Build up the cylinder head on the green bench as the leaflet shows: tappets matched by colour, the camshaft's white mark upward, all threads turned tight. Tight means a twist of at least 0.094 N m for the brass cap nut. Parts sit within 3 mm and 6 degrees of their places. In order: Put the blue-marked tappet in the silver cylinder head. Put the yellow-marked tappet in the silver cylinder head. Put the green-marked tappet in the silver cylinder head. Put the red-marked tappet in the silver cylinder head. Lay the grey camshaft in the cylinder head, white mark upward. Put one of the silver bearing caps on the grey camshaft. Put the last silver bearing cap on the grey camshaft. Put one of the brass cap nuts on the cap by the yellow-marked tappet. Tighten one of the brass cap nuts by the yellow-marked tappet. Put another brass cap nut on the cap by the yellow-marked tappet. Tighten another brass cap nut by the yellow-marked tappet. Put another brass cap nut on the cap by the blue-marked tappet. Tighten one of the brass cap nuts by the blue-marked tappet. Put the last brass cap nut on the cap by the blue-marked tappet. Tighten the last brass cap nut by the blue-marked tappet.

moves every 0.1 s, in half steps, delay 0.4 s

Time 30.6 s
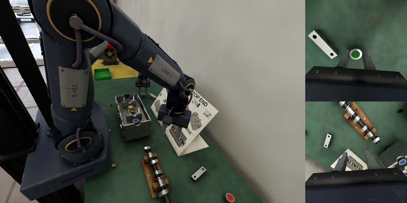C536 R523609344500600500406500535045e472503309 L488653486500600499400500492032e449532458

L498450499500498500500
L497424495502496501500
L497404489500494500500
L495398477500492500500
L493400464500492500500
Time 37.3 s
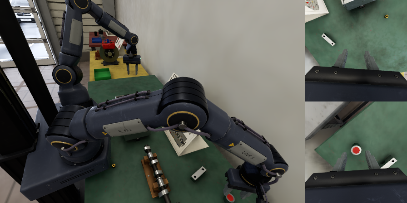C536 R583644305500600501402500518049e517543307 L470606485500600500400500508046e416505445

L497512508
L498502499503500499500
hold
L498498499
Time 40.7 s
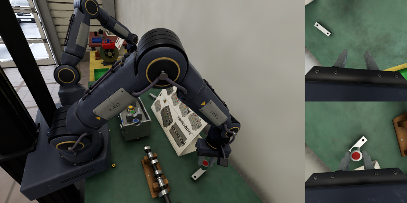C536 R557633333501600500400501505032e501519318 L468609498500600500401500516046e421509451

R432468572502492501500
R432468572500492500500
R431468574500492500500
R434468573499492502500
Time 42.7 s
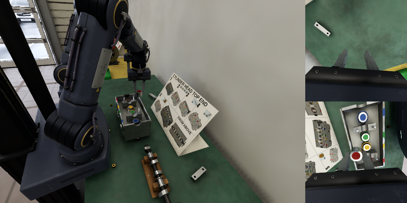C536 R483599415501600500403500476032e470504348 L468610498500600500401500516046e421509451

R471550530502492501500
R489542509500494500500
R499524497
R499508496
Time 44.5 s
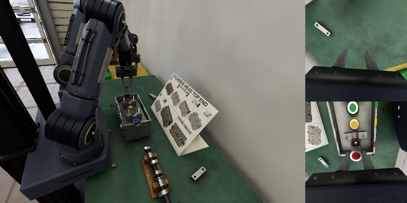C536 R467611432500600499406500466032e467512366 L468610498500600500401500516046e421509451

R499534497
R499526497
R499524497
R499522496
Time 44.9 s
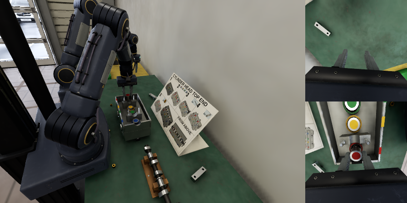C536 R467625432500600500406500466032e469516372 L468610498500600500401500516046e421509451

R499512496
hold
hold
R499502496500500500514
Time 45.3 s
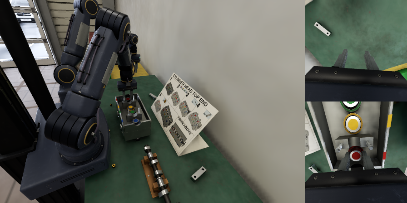C536 R467631432500600500406500466032e469519375 L468610498500600500401500516046e421509451

hold
hold
R499500497
hold
hold
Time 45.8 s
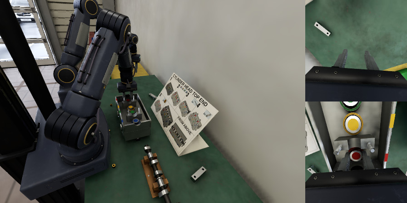C536 R467632432500600500406500466033e469519375 L468610498500600500401500516046e421509451

R499484497
R499462497
R499436497500500500520
R499412497500502500500
R506414481500512500500
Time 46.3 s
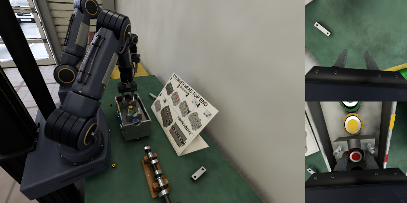C536 R467632432500600500406500466046e469519375 L468610498500600500401500516046e421509451

R518436453500524500500
R528464427500530500500e494464437
R537484409500534500500
R537496401500532500500
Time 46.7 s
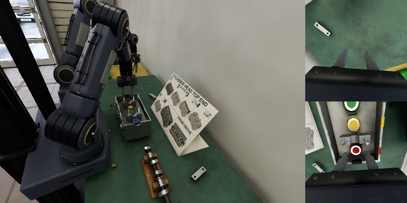C536 R467617432500600500405500468048e468512365 L468610498500600500401500516046e421509451

R540498397498532499500
R540498399498532499500
R539498401500530500500
R537498401500530500500
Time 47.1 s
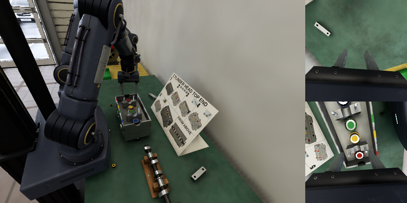C536 R474610416500600501400500490066e467504350 L468610498500600500401500516046e421509451

R538500397498532499500
R539500401498532499500
R539498401500532500500
R540498399500530500500
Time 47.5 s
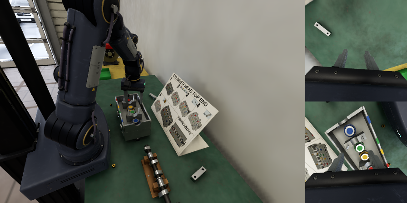C536 R483610394500600501401500514066e467500333 L468610498500600500401500516046e421509451

R537498401498530499500
R538498399498532499500
R539498401498532499500
R539500401498530499500
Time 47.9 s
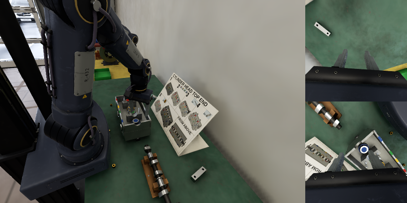C536 R491610372500600501407500538066e465499317 L468610498500600500401500516046e421509451

R540498399500530500500
R539502401500532500500
R540508406498534499500
R538520411498534499500
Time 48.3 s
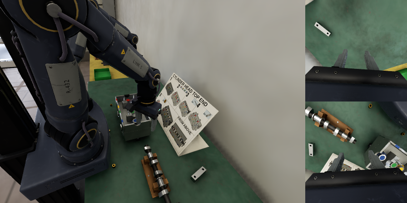C536 R500610351500600500419500558066e460500304 L468610498500600500401500516046e421509451

R531536424498534499500
R524554441498536499500
R516572457498536499500
R509572472499530497500
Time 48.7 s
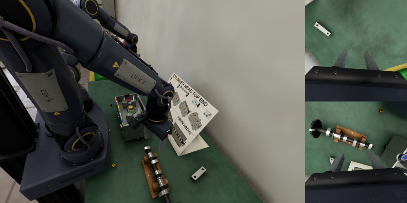C536 R509611330500600501436499577066e458501300 L468609498500600500401500516046e421509451

R505560485499522497500
R500538494500512500500
R498516499500504500500
hold
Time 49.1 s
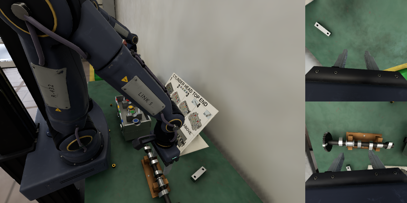C536 R514625318499600500458500591066e472502309 L468610498500600500401500516046e421509451

hold
hold
hold
hold
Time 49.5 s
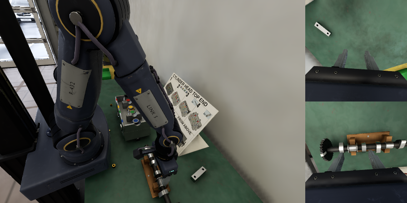C536 R514632317500600500466500594066e477504312 L468610498500600500401500516046e421509451

R497498501e499500508
hold
hold
hold
R498516499
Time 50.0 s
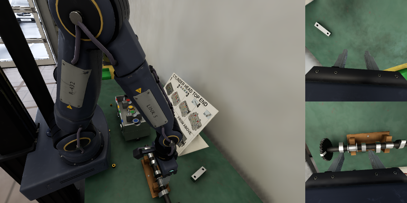C536 R514632317500600500466500594066e477504313 L468610498500600500401500516046e421509451

R497532501
R498538499501502498500
R498538499
R498532499
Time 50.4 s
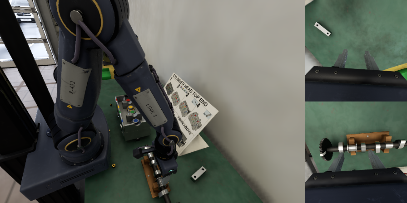C536 R514633317500600500466500594066e478505314 L468609498500600500401500516046e421509451

R498522499500500500500
R498510499
hold
R498502499500500500481
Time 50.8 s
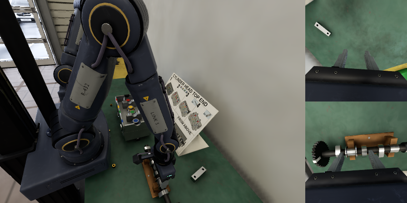C536 R514642317500600500466500594066e487509316 L468610498500600500401500516046e421509451

hold
hold
hold
hold
hold
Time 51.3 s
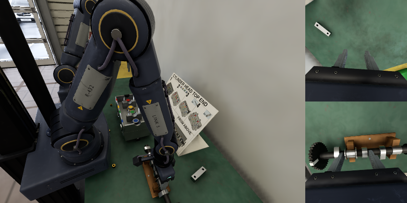C536 R514643317500600500466500594066e488510316 L468610498500600500401500516046e421509451

R498494499
R498478499
R498454499
R499428504
R495414509
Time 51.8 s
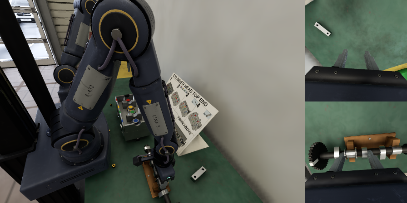C536 R514643317500600500467500594061e488510316 L468610498500600500401500516046e421509451

R493400515
R490402524
R486410537
R477424549
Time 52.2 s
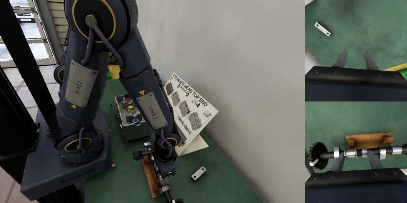C536 R513631318500600499466501594061e475503313 L468609498500600500401500516046e421509451

R474432559
R471444568
R469456574
R465466579
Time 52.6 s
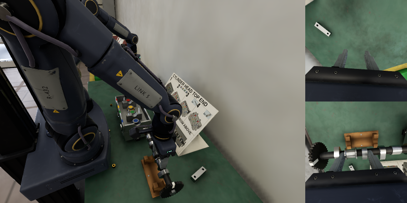C536 R510613325500600499467501594061e458501300 L468609498500600500401500516046e421509451

R465476581
R464480583
R464480583
R465480581
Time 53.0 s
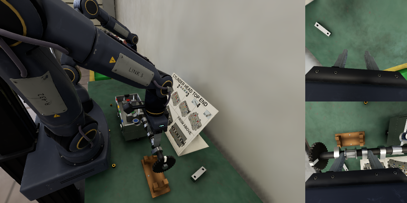C536 R504604341500600499467501594061e456502297 L468609498500600500401500516046e421509451

R464480583
R465480581
R465480581
R465482579
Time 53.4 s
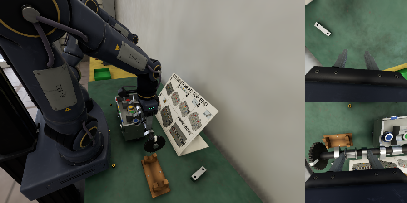C536 R496602359500600499467501594061e459500305 L468609498500600500401500516046e421509451

R465482581e500494563
R465482581e495498566
R465486581e498502563
R468502570
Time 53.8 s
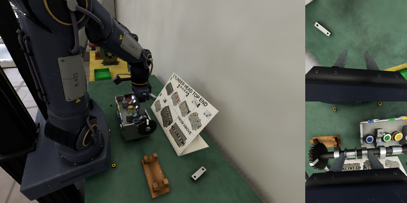C536 R489600376500600499467501594061e462499316 L468610498500600500401500516046e421509451

R476524553
R486534529
R494528513
R497514501
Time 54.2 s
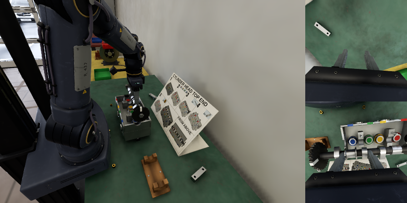C536 R481600394500600499467501594061e461499331 L468610498500600500401500516046e421509451

R499500497
hold
R501490498
hold
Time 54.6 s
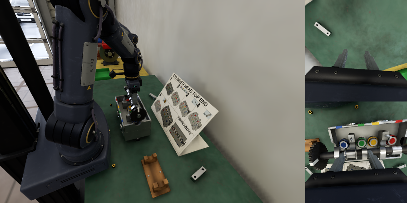C536 R479608398500600499467501594061e462500339 L468610498500600500401500516046e421509451

hold
hold
R499490496
hold
R499492497502500501500
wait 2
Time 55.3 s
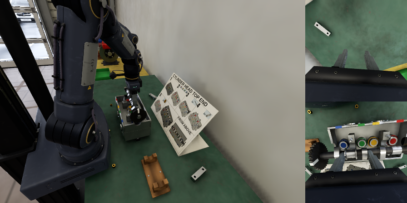C536 R480608398500600499467501594061e462500339 L468610498500600500401500516046e421509451

R499502497
R499516497504500501500
R499528497
R499530497
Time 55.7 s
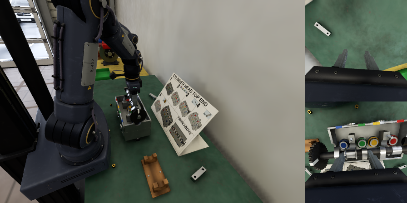C536 R480608398500600499466501594061e462500339 L468610498500600500401500516046e421509451

R497526497
R499518497
R499514497
R499512497
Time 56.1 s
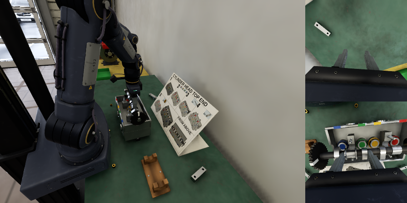C536 R480614398499600501466499594061e464501344 L468610498500600500401500516046e421509451

R499510497
R499508497
R499502497
hold
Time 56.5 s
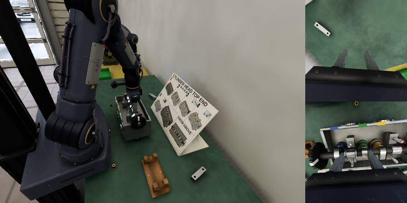C536 R480621398500600501466499594061e465503348 L468610498500600500401500516046e421509451

hold
R499504497503500499510
R499504497503500499505
hold
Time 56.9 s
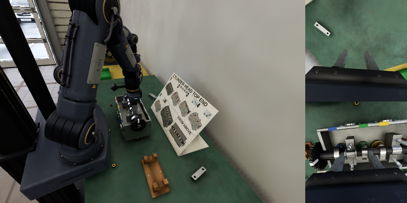C536 R480623398500600500467500594061e466504350 L468610498500600500401500516046e421509451

hold
hold
R499504497
R499492497
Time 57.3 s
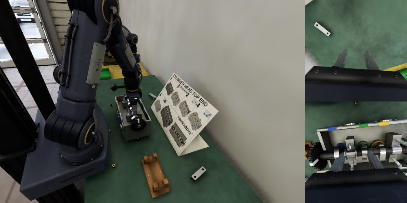C536 R480623398500600500467500594061e465504350 L468610498500600500401500516046e421509451

R499470497
R506446489502504501534
R520434479502516501500
R540448461499526502500
R561480442499528502500
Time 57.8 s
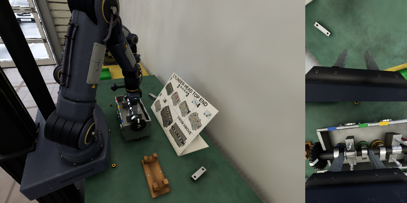C536 R480622398500600500467500594066e465503348 L468610498500600500401500516046e421509451

R573504433500528500500
R578510429500528500500
R575510432500526500500
R575508432498528499500
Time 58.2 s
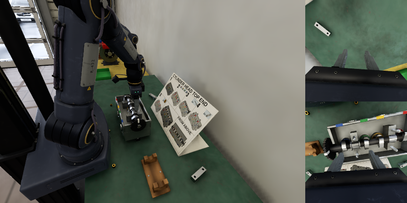C536 R486610392500600501480499598081e465500336 L468610498500600500401500516046e421509451

R578508431498528499500
R575508432501526498500
R578508431501528498500
R578510429498528499500
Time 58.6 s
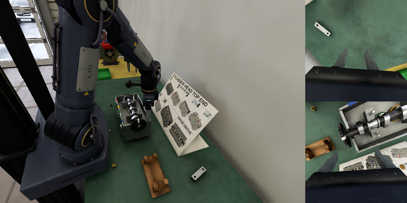C536 R504613377499600501501499600100e470501330 L468610498500600500401500516046e421509451

R578510431498528499500
R575508434500528500500
R575508432500528500500
R576510428499528497500
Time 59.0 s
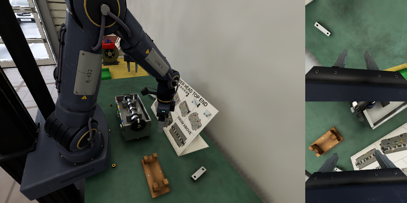C536 R521615362500600501522499597100e476503328 L468610498500600500401500516046e421509451

R573516433499528497500
R571526437500530500500
R566542442500532500500
R556558451499534497500
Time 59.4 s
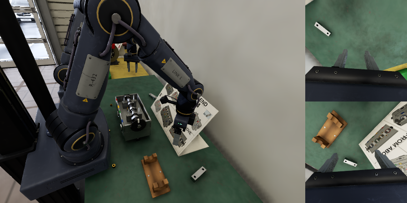C536 R538617347499600501543499590100e484507327 L468610498500600500401500516046e421509451

R542570461499534497500
R528584471500534500500
R516580484501528498500
R506560494499520497500
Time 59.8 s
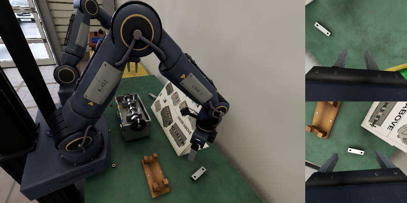C536 R554625334499600501563500578100e496516329 L468610498500600500401500516046e421509451

R501536498501512498500
hold
R498502499500500500500
R498498499
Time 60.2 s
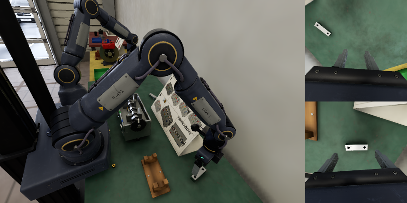C536 R560642329500600500579500561100e507526332 L468610498500600500401500516046e421509451

hold
hold
hold
R497498501
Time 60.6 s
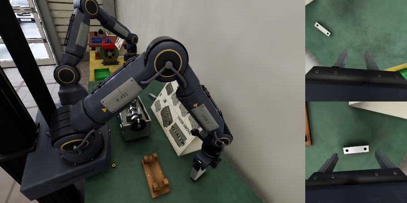C536 R560646329500600500581500558100e508528332 L468609498500600500401500516046e421509451

hold
R497498501
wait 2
R498514499
R498530499
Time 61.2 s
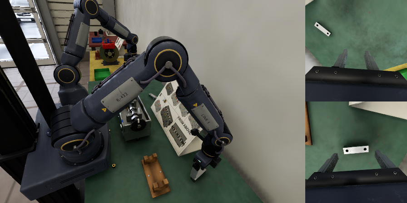C536 R560645329500600500581500559100e508527332 L468610498500600500401500516046e421509451

R498538499500498500500
R498538499
R498532499
R498522499
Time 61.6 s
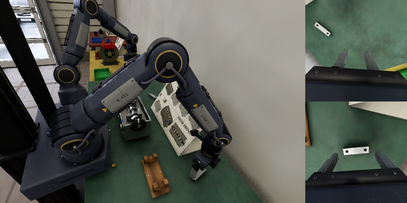C536 R560649329500600500581500558100e510529332 L468610498500600500401500516046e421509451

R498510499
hold
hold
R498498499500500500466
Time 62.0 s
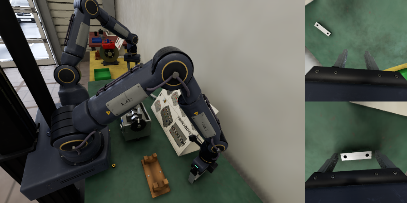C536 R559656329500600500581500559100e513534332 L468610498500600500401500516046e421509451

hold
hold
hold
hold
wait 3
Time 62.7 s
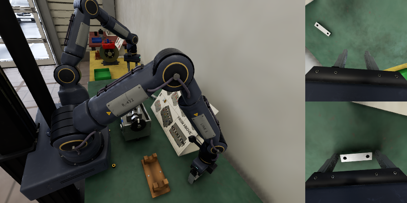C536 R559656329500600500581500559091e513534333 L468610498500600500401500516046e421509451

R498486499
R498464499500502500500
R489438507500504500500
R475416519500506500500
R458414532500506500500
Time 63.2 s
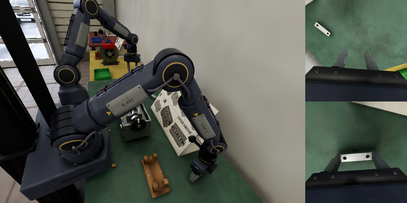C536 R559656329500600500581500559079e513534332 L468610498500600500401500516046e421509451

R443430546500506500500
R431442555500508500500
R426452558499508502500
R423454561499506502500
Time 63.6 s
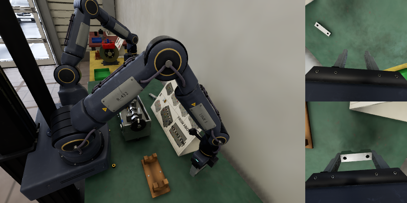C536 R556641332500600500583499556079e502521334 L468609498500600500401500516046e421509451

R423456561500506500500
R424456559500506500500
R423456561500506500500
R423456561499506502500
